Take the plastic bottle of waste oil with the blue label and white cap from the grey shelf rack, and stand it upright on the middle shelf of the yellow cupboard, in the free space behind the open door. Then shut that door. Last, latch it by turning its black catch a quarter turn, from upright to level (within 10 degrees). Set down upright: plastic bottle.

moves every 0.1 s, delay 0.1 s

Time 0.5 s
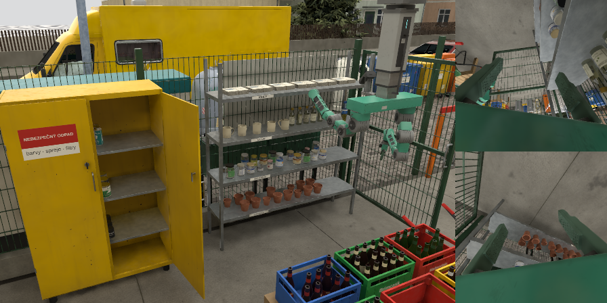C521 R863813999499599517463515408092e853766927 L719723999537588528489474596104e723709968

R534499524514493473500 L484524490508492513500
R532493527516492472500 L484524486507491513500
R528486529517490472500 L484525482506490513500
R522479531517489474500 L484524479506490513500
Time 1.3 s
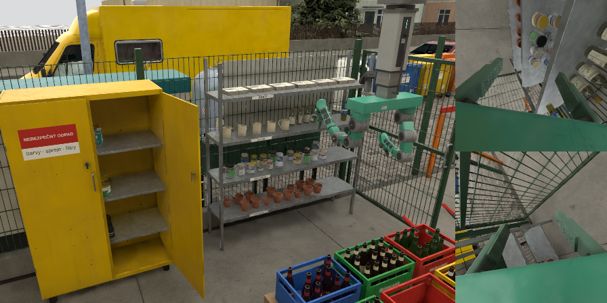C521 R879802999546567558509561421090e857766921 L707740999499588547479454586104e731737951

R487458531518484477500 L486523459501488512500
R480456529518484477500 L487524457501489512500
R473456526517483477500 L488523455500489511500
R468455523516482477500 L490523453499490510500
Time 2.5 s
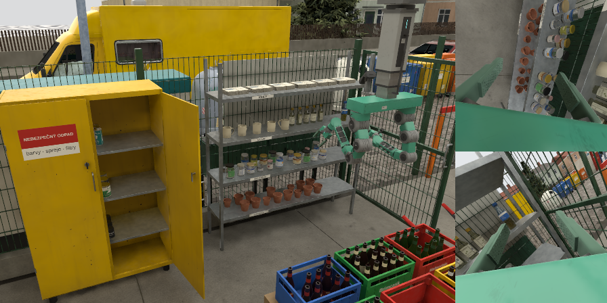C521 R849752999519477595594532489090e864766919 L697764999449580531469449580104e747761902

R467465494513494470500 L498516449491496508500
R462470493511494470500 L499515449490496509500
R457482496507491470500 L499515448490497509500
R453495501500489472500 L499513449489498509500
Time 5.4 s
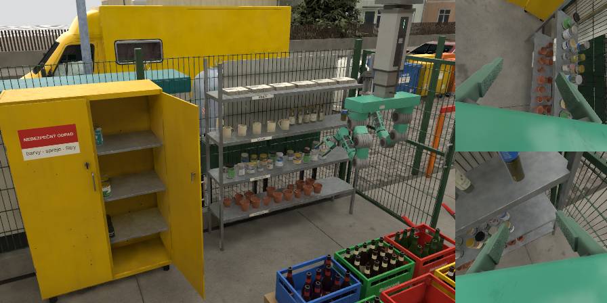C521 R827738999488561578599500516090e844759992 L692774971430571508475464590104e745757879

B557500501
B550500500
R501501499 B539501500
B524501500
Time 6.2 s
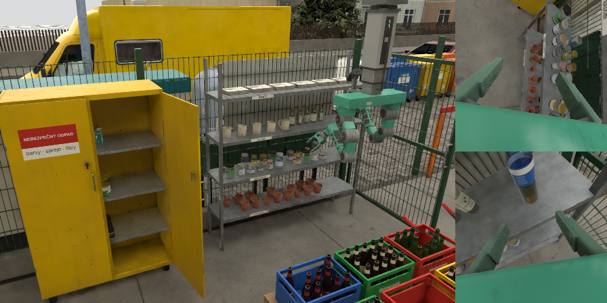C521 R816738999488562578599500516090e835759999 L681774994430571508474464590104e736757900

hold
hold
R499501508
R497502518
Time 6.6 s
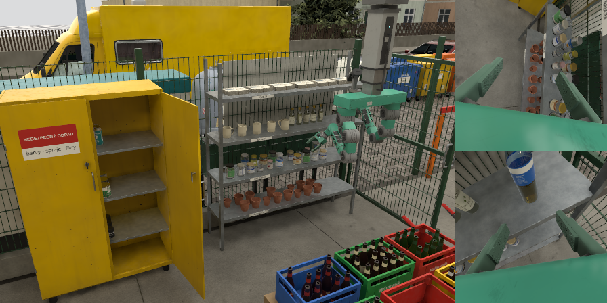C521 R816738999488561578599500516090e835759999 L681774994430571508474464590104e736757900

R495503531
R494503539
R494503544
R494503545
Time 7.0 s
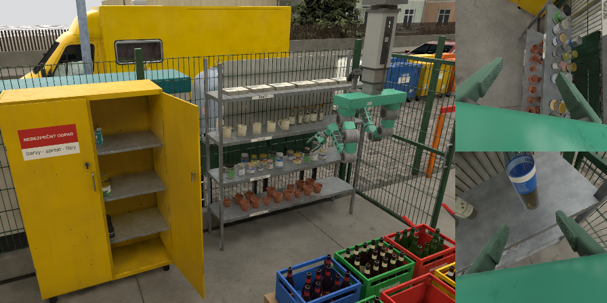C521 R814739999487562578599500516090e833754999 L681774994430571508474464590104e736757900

R494504544
R493504544
R494503539
R495503534
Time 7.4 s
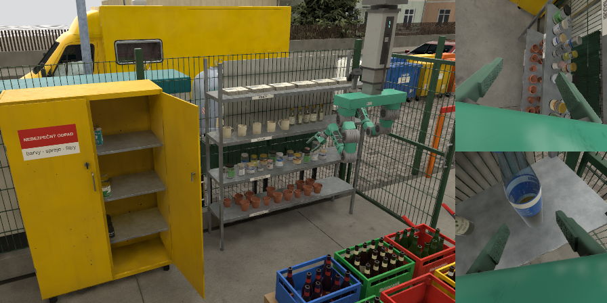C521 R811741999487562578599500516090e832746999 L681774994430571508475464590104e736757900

R496503527
R497503523
R497502519
R498501515
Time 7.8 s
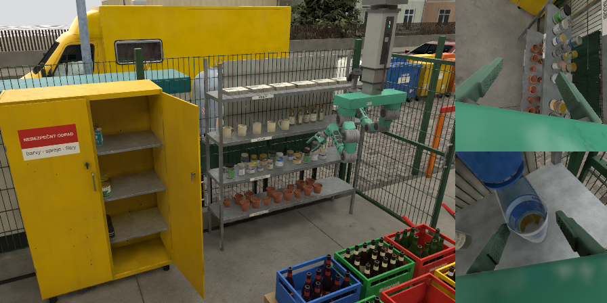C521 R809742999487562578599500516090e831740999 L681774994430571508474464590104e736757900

R498501509
hold
hold
R500500500
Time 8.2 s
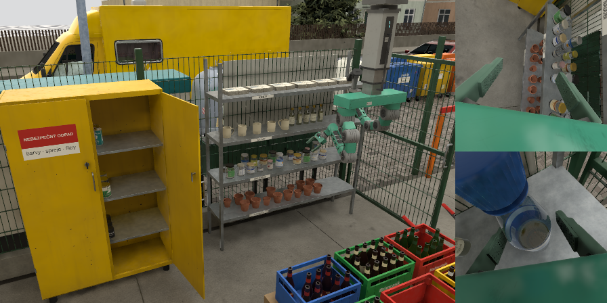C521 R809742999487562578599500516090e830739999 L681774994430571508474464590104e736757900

hold
R500500500500500500465
R500500500
hold
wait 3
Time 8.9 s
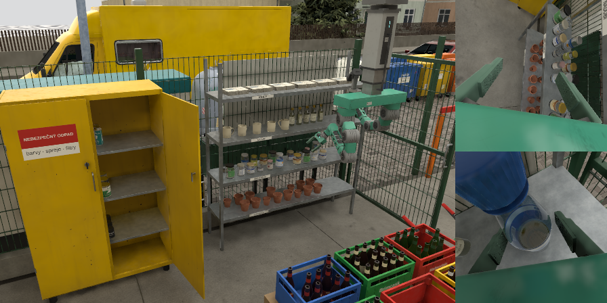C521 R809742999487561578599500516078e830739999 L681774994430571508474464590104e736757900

hold
hold
hold
hold
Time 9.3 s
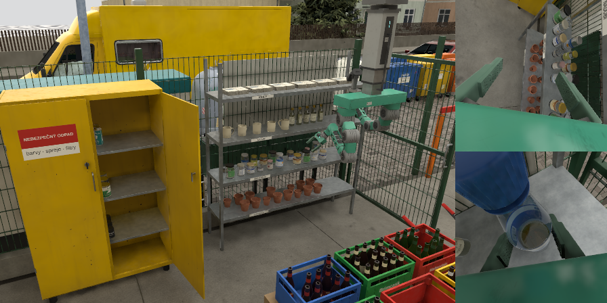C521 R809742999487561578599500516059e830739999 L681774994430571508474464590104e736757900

R501495498
R501487494500500500495
R502480485
R503480473500498500500
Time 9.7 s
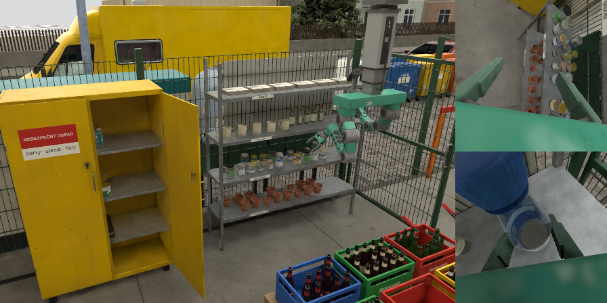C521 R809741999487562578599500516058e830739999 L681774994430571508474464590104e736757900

R505486459500496500500
R507494448500494500500
R508499442500494500500
R508502440500494500500
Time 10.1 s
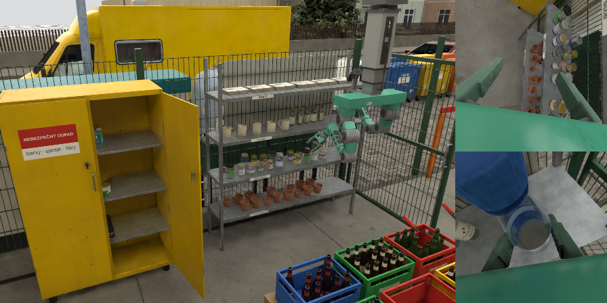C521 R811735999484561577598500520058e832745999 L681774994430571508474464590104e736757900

R508501439500494500500
R508503439500493500500
R505509441499494500500e508525456
R503519443499495500500
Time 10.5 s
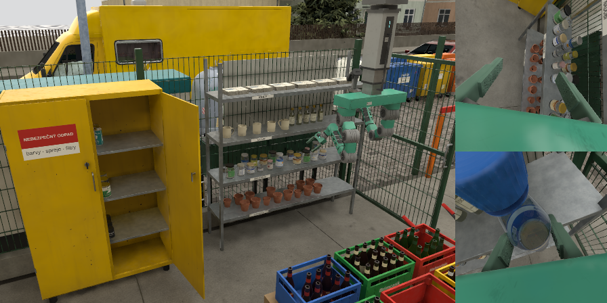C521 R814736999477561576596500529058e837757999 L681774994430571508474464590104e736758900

R498529446499496500500
R496536451500497500500
R493541455500497500500
R492544457
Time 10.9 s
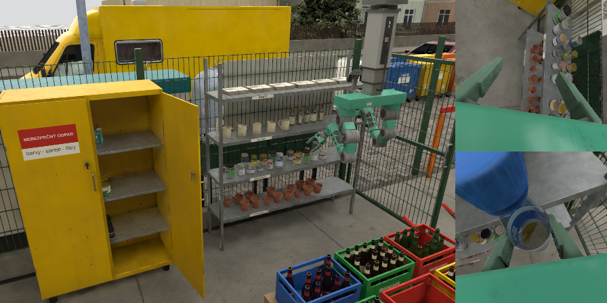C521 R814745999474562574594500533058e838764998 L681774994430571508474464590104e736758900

R492544457
R492545457500499500500
R493544457500498500500
R493544457
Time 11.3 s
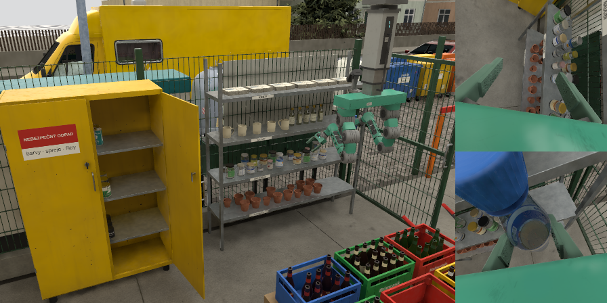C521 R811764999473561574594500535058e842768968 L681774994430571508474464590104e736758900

R493543458500498501500
R492543458
R492543458500498500500
R492544457
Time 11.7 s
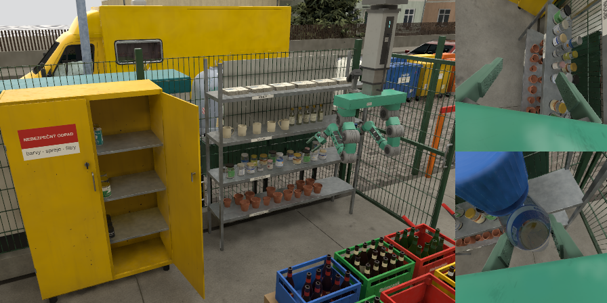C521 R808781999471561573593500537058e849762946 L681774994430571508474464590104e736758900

R493543458499498500500
R493541460
R494535466500498500500
R495526474
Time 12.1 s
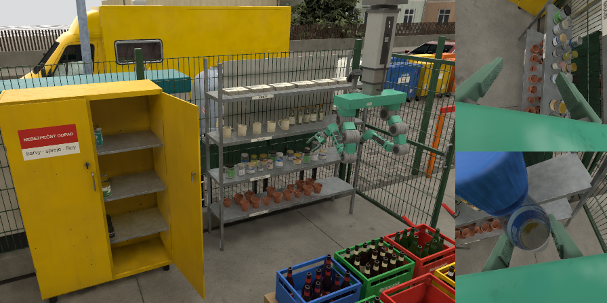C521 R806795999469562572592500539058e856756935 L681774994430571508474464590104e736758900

R497515485
R499506493
R500501499
R500500500
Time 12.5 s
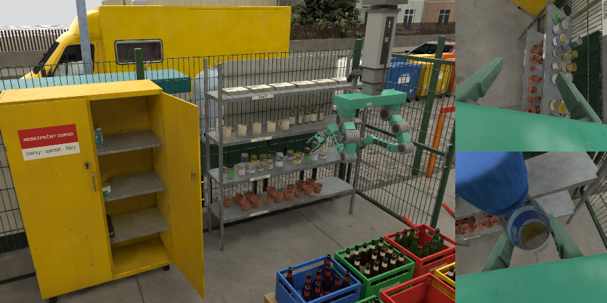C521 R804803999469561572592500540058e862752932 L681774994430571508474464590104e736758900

hold
hold
B499502500
B497505500
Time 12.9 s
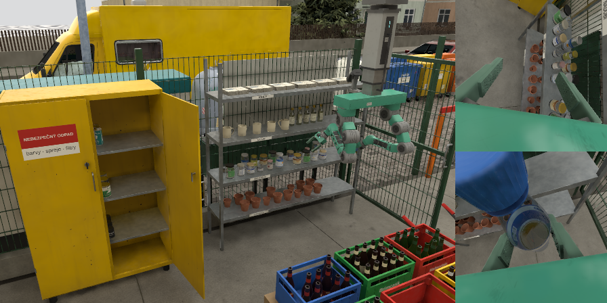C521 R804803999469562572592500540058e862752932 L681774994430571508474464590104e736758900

B496508500
B494512500
B493516500
B491519500
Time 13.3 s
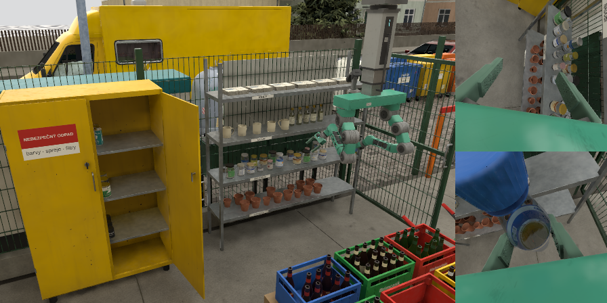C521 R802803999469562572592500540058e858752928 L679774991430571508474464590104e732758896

B489522500
B487526500
B486530499
B484533499
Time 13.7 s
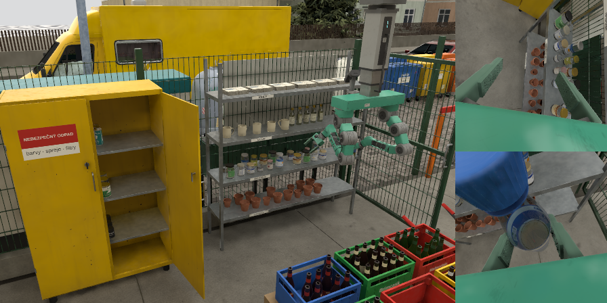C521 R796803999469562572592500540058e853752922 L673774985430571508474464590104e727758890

B483536500
B481539500
B480542500
B479544499
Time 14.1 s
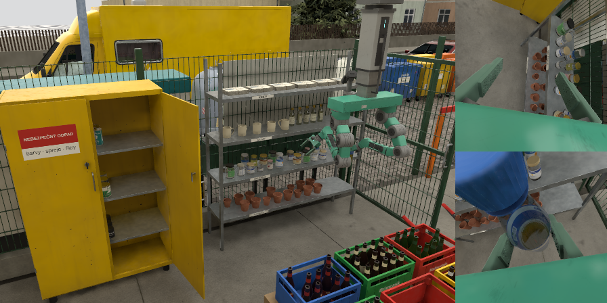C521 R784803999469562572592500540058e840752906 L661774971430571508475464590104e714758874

B477548500
B476551500
B475553500
B474555499
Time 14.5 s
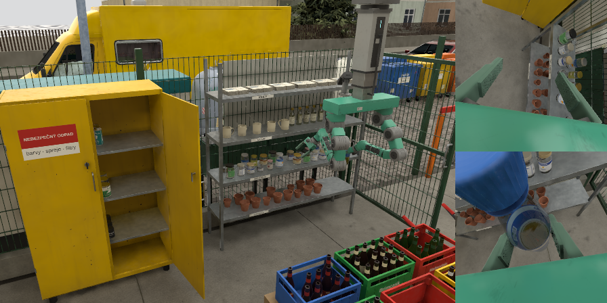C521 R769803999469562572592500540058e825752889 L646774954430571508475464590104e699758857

B472558499
B471560499
B470562500
B470563500
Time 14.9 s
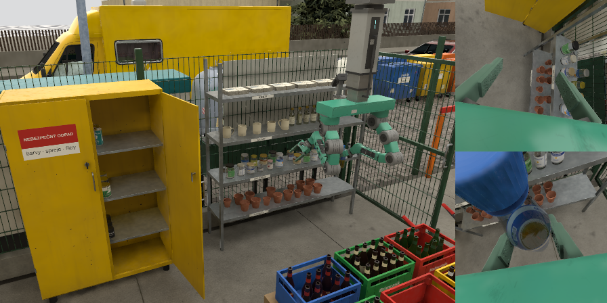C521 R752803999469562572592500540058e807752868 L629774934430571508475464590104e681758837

B469565500
B468567499
B467568499
B467569499
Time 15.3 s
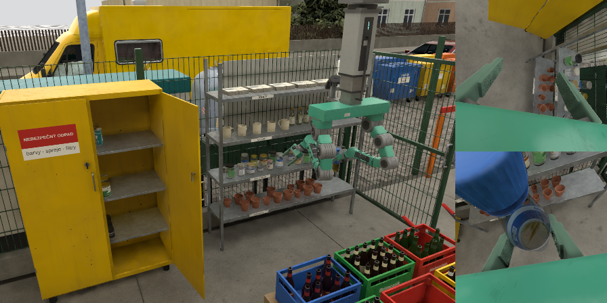C521 R735803983469562572592500540058e792752851 L612774915430571508475464590104e666758820

B466571500
B466572500
B465573499
B466573499
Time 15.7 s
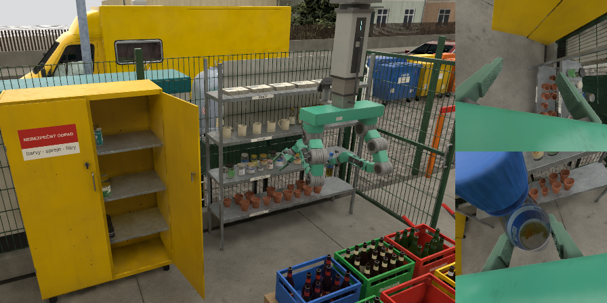C521 R712803956469562572592500539058e766752821 L589774888430571508475464590104e640758790

B465573499
B465574500
B465573500
B465573499
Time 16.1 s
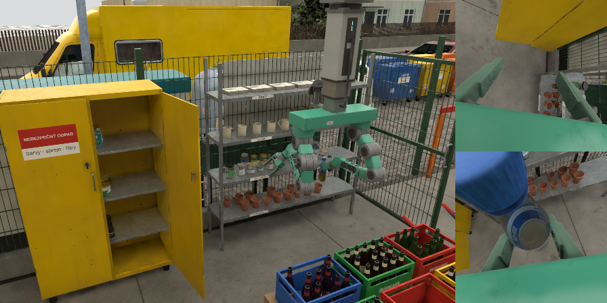C521 R693803934469562572592500539058e749752802 L569774866430571509475464590104e623758772

B465572499
B466572499
B466572500
B466570500
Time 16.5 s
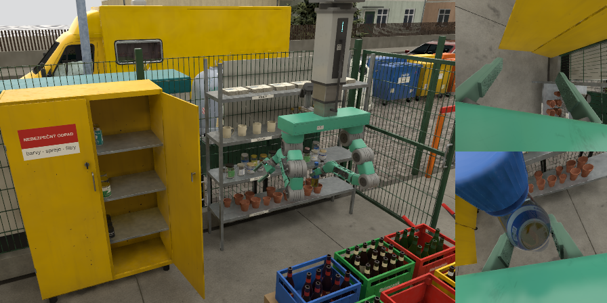C521 R671803909469562573592500539058e727752777 L548774842430571509475464590104e601758747

B466570500
B467569499
B468568499
B469566499
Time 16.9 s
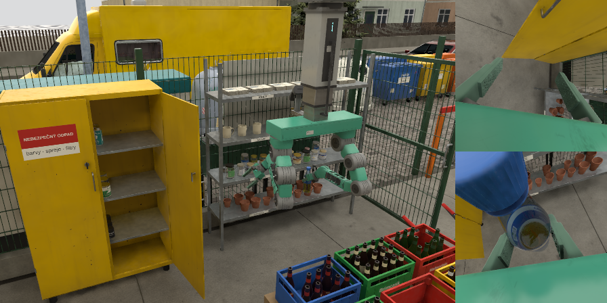C521 R651803885469562573592500539058e707752753 L527774818430571509475464590104e580758723

B469564500
B470562500
B471561499
B473558499
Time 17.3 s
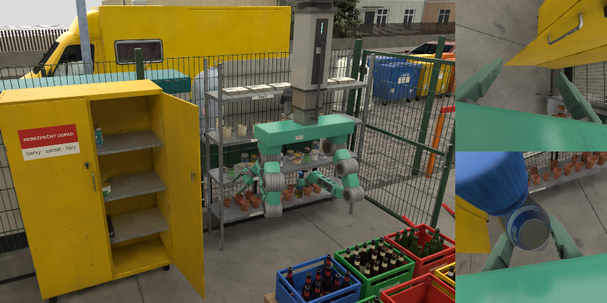C521 R629803861470562573592500539058e682752726 L505774793430571509476464590104e556758696

B474555499
B475552500
B476550500
B477548500
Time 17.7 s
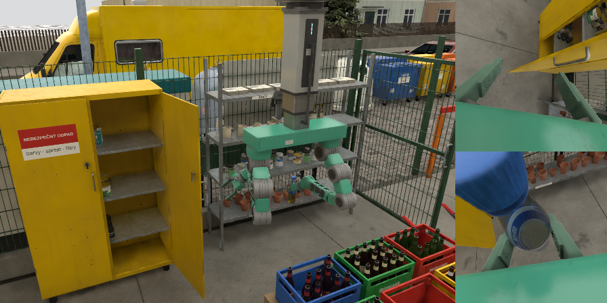C521 R614803844470562573592500539058e670752712 L491774777430571509476464590104e544758682

B478545499
B480542499
B481540500
B483536500
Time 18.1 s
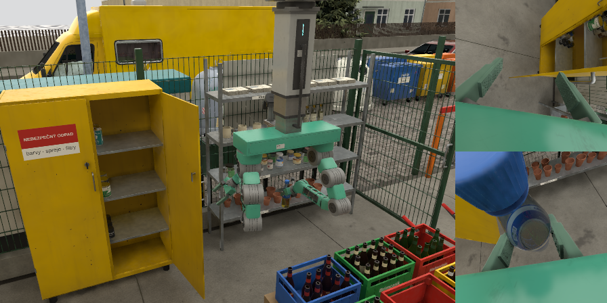C521 R601803829470562573592500538058e656752696 L477774762430571509476464590104e530758667

B484533500
B486530500
B487527500
B489523500
